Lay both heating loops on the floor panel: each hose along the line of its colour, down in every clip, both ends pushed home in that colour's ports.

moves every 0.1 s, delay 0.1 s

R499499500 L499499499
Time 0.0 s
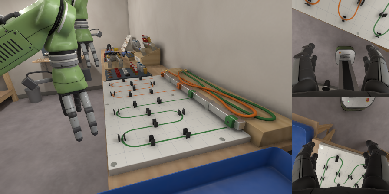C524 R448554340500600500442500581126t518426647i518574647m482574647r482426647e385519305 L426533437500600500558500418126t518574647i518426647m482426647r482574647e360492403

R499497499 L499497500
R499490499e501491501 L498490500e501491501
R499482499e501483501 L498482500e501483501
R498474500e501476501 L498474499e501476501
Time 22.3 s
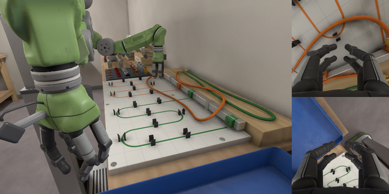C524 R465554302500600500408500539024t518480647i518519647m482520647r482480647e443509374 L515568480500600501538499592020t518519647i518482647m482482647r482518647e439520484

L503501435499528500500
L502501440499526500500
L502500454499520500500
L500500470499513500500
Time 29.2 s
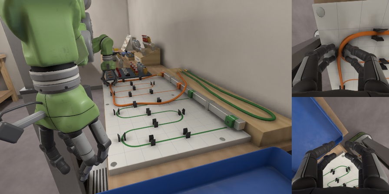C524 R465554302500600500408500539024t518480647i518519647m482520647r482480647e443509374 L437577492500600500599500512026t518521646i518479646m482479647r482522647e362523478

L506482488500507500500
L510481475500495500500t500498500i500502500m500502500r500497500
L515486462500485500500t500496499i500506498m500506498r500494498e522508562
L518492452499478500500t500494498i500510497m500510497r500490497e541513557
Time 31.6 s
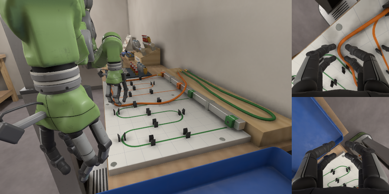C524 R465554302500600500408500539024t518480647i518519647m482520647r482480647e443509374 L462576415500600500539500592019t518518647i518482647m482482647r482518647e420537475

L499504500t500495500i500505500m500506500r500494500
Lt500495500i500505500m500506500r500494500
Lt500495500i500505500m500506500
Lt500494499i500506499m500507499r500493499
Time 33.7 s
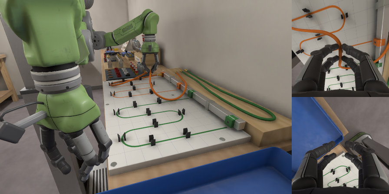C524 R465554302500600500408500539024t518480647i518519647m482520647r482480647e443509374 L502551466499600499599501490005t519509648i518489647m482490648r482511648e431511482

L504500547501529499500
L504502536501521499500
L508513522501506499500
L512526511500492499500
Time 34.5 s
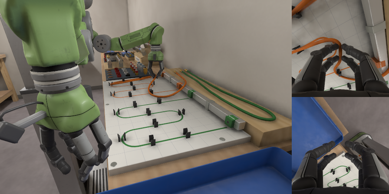C524 R465554302500600500408500539024t518480647i518519647m482520647r482480647e443509374 L511567485499600500598501482005t519510648i518489647m482490648r482511648e435515487

L491511504500472499500
L482504504500473499500
L482503504500481500500
L489505503500491500500
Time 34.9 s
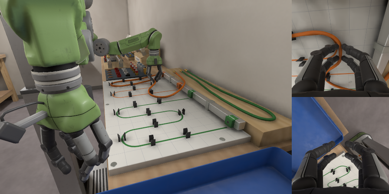C524 R465554302500600500408500539024t518480647i518519647m482520647r482480647e443509374 L506572487500600500597500523005t519510648i518489647m482490648r482511648e430521487

L495509502500497500500
L498513501
L499513501
L500509501500500500500t500480490m500528485r500472485
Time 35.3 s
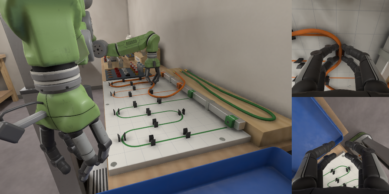C524 R465554302500600500408500539024t518480647i518519647m482520647r482480647e443509374 L505576487500600500597500525005t519510648i518489647m482490648r482510648e429523487

L499504500t500487493i500520490m500520490r500480490
Lt500501497i500503496m500503496r500497496
Lt499510499i500492499m500491499r500509499
Lt499511500i500489500m500489499r500511499
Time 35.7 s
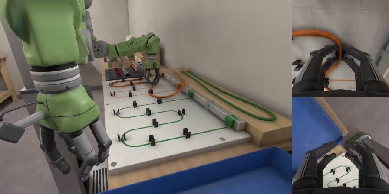C524 R465554302500600500408500539024t518480647i518519647m482520647r482480647e443509374 L505578487500600500597500526009t519513646i518488646m482488646r482512646e429523487

Lt499510500i500488501m500488500r500511500
Lt500505500i500493500r500505500
Li500498500m500498500
Lt500499500m500501500
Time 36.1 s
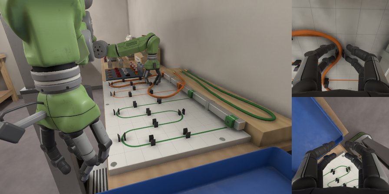C524 R465554302500600500408500539024t518480647i518519647m482520647r482480647e443509374 L505578487500600500597500525029t518522646i518478646m482477646r482522646e428523487

Li500501500
L498499501
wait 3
Lt500505500i500496500m500495500r500505500
hold
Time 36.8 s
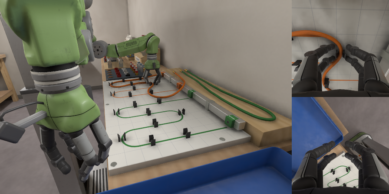C524 R465554302500600500408500539024t518480647i518519647m482520647r482480647e443509374 L505578487500600500597500525027t518521646i518478646m482479646r482522646e428523487

Li500496500
hold
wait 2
L499498500
L499495500
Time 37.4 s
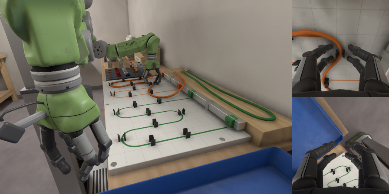C524 R465554302500600500408500539024t518480647i518519647m482520647r482480647e443509374 L505578487500600500597500525036t518526646i518474646m482474646r482526646e428523487

L499489499499498500500
L501482496499495500500
L506477488498487499500t500496500i500504500m500504500r500496500
L512476476497475499500
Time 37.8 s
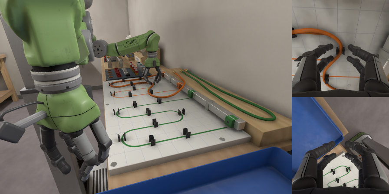C524 R465554302500600500408500539024t518480647i518519647m482520647r482480647e443509374 L505572486500600499595500531036t518526646i518474646m482474646r482526646e430522487

L518480465496464498500t500496500i500504500m500504500r500496500
L522488457495456496500t500496500i500504500m500504500r500496500
L524493452495452495500t500499500i500502500m500502500r500498500
L524496451495450494500t500493498i500510497m500510497r500490497
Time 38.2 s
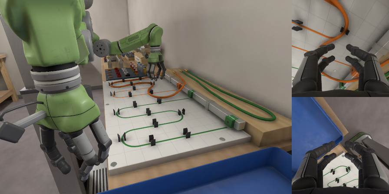C524 R465554302500600500408500539024t518480647i518519647m482520647r482480647e443509374 L512566473505600495572500569027t518521646i518478646m482478646r482522646e435522485

L524497451497450493500t501500500i500501500m500501500r500500501
L524498451498449493500t500494499i500508498m500508498r500492498
L523498452499451492500t500502502i500497502m500497502r500502502
L523498454500453492500t500496499i500506498m500507498r500493498
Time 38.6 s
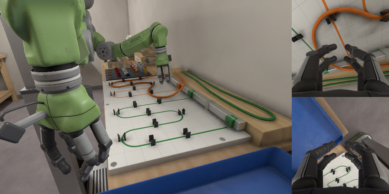C524 R465554302500600500408500539024t518480647i518519647m482520647r482480647e443509374 L522565452516599499508499600018t519518646i518483645m482483645r482517646e442525477

L519497461501461494500t500503501i500496501m500496501r500504501
L513497473501473496500i500497501m500497501r500503501
L507499485500484497500
hold
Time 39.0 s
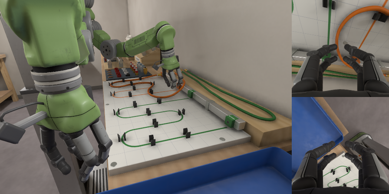C524 R465554302500600500408500539024t518480647i518519647m482520647r482480647e443509374 L531564435521597512452499588020t518518646i518482646m482482646r482518646e452520464

hold
hold
L499499501
L499503500
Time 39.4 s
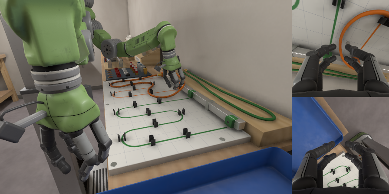C524 R465554302500600500408500539024t518480647i518519647m482520647r482480647e443509374 L531564434522597512449501586021t518519647i518482646m482482647r482519647e452521464

L499509500501501499500
L498515501501502499500
L497520502501502499500
L497520502500502499500t500495500i500505500m500505500r500495500
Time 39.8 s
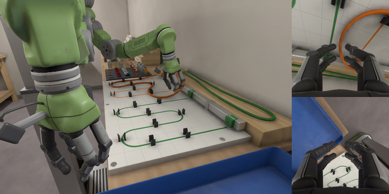C524 R465554302500600500408500539024t518480647i518519647m482520647r482480647e443509374 L531568434523596513451500587021t518519647i518482646m482482647r482519647e451522464

L498514501500501499500
L499507501t500495500i500505500m500505500r500494500
Lt500495500i500505500m500505500r500494500
Lt500495500i500505500m500505500r500494500
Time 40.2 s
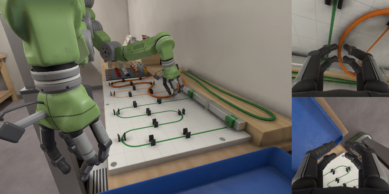C524 R465554302500600500408500539024t518480647i518519647m482520647r482480647e443509374 L531574434524596513452500588012t518514647i518486647m482486647r482514647e450524465

Lt500495500i500505500m500505500r500494500
Lt500494500i500506500m500506500r500493500
Lt500493499i500507499m500507499r500492499
Lt500492499i500508499m500509499r500491499
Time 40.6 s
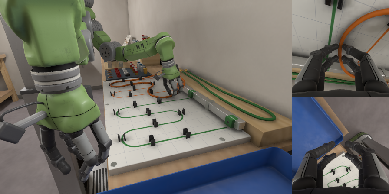C524 R465554302500600500408500539024t518480647i518519647m482520647r482480647e443509374 L531574434524596513452500588007t518511648i518488648m482488649r482511649e450524465

L497491501499501501500t500494498i500506498m500507497r500493497
L494477502497503504500t500487494i500516493m500517492r500483492
L489463503496506507500t500480490i500526487m500527486r500473486
L483455505496511509500t500477488i500531483m500532483r500468482
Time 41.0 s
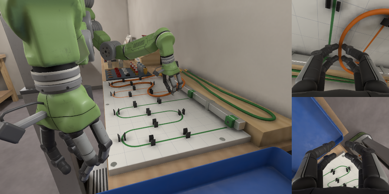C524 R465554302500600500408500539024t518480647i518519647m482520647r482480647e443509374 L529568435521597510455501589006t518510649i518488648m482488649r482510649e450523465

L472453504496520510500
L459454503497531511500
L450460501499540510500
L446469499500545509500
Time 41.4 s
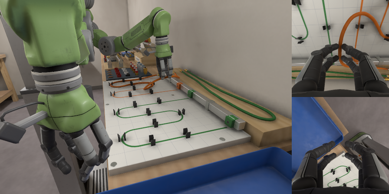C524 R465554302500600500408500539024t518480647i518519647m482520647r482480647e443509374 L514548436508600500495501600005t518509648i518488648m482489649r482509649e445515469

L444478497501548507500
L442485495502550505500
L437494494502551503500
L432504495501551502500
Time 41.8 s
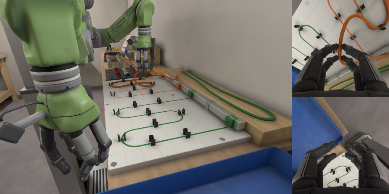C524 R465554302500600500408500539024t518480647i518519647m482520647r482480647e443509374 L490541435502600499560500580005t519509648i518489648m482489649r482509649e429507475

L430510498501549502500e453504525
L430513503501545501500
L436514509500540501500
L443514514500534501500
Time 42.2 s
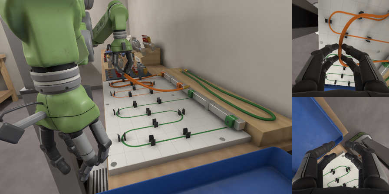C524 R465554302500600500408500539024t518480647i518519647m482520647r482480647e443509374 L465545436501600499594499534005t519510648i518489648m482489649r482509649e414509484

L459519511500522501500
L480528502499506501500
L496537494498492501500
L502543489496484501500
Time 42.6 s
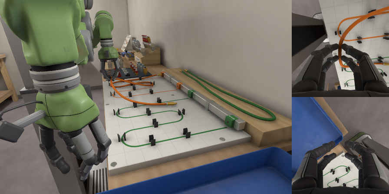C524 R465554302500600500408500539024t518480647i518519647m482520647r482480647e443509374 L452557438501600498599500514005t519510648i518489648m482489649r482509649e404517496

L503541489496482500500
L502532491496485499500
L498520500498491499500
L493509512501497500500
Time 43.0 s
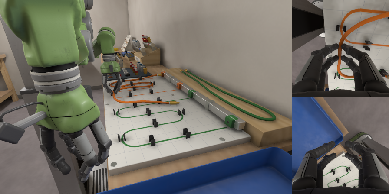C524 R465554302500600500408500539024t518480647i518519647m482520647r482480647e443509374 L452571434502600494594500534005t519509648i518489648m482489649r482509649e404527497

L489502524503501501500
L487500532504503501500
L488501530503503501500
L492502521502503501500
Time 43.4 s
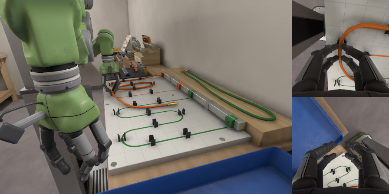C524 R465554302500600500408500539024t518480647i518519647m482520647r482480647e443509374 L448571446501600498595500532005t519509648i518489648m482489649r482509649e397524503

L496506512502503501500
L499511505501503500500
L500514502501503500500
L500514502500503500500
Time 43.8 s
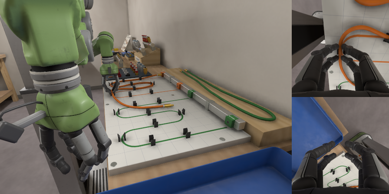C524 R465554302500600500408500539024t518480647i518519647m482520647r482480647e443509374 L448574449500600499596500528005t519509648i518489648m482489649r482510649e395524504

L498511502t500480490i500527486m500527485r500472485
Lt500493494i500513492m500513492r500487492e500507499
Lt500506498i500497497m500496497r500505497
Lt500511498i500490498m500490498r500511498
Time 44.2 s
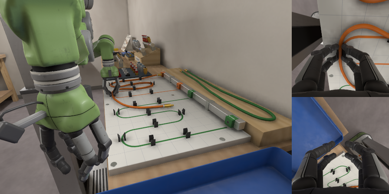C524 R465554302500600500408500539024t518480647i518519647m482520647r482480647e443509374 L447578449500600499597500526007t519512647i518488647m482488647r482511648e395526505

Lt500511500i500489500m500489499r500512499
Lt500507500i500491501m500492500
Lt500502500i500497500m500497500r500503500
hold
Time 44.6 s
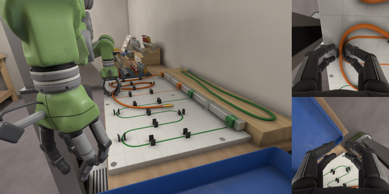C524 R465554302500600500408500539024t518480647i518519647m482520647r482480647e443509374 L447578449500600499597500526027t519522646i518479646m482479646r482522647e395526505

hold
L501500501
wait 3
L500497500t500501500i500499500m500499500r500501500
L500493500
